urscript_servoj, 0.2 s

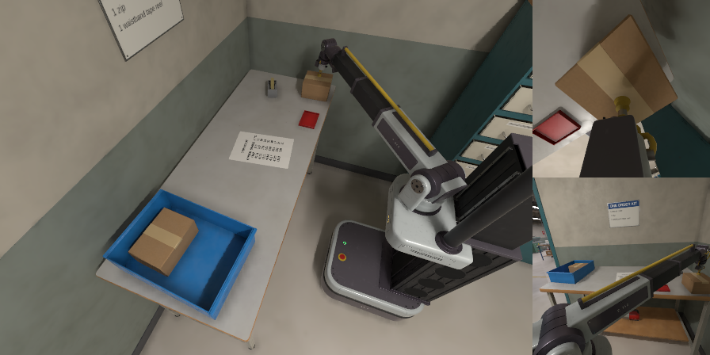R joints 49 98 188 188 0 -86 -28, 633 -669 122, 14 -16 -98, -36 -93 10, 40. Torso joints 552. Camera 446 760 943, 21 -58 -79, -94 -34 0
servoj([0.8543, 1.7102, 0.188, 0.188, 0.0005, -1.4989, -0.4946])
rq_move(0)
set_torso([0.552])

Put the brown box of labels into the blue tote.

servoj([0.8551, 1.6918, 0.194, 0.194, -0.0017, -1.5471, -0.4957])
rq_move(255)
